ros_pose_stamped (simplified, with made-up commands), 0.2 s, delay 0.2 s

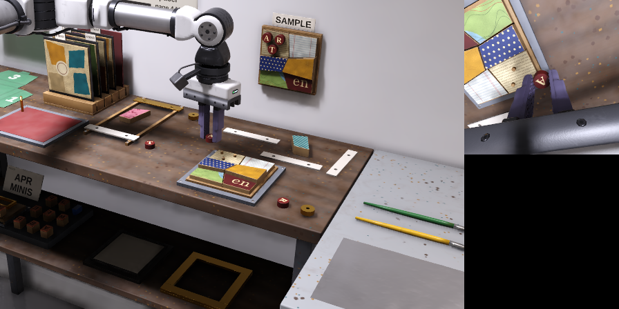R 720 -228 62, 0 -1 -100, 3 100 -1, 21. Camera -239 -882 592, 76 48 -44, 55 -83 5
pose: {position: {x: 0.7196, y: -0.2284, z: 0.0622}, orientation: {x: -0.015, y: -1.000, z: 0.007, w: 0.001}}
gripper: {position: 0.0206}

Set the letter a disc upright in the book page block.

pose: {position: {x: 0.7288, y: -0.2515, z: 0.0539}, orientation: {x: -0.145, y: -0.989, z: 0.009, w: 0.000}}
gripper: {position: 0.0002}
